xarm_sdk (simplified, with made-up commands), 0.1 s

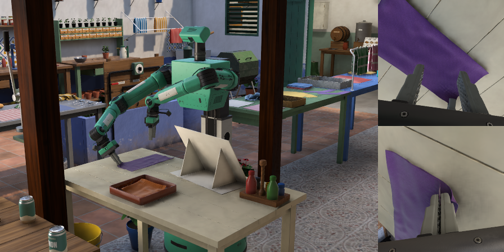R 671 -100 25, -25 56 -79, 32 -72 -61, 2. L 528 31 169, 3 -5 -100, 88 47 0, 47. Base. Camera 2434 1944 887, -74 -63 -24, -65 76 -1
right.set_servo_cartesian([671.4, -99.6, 24.6, -142.1, 0.1, 24.2])
right.set_gripper_position(14)
left.set_servo_cartesian([527.7, 31.0, 168.7, -179.9, 3.5, 118.1])
left.set_gripper_position(362)
base.move(0.0, 0.0, 0.0)

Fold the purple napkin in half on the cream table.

right.set_servo_cartesian([672.5, -101.2, 23.4, -142.1, 0.1, 24.3])
right.set_gripper_position(0)
left.set_servo_cartesian([527.7, 30.9, 168.7, -179.9, 3.4, 118.1])
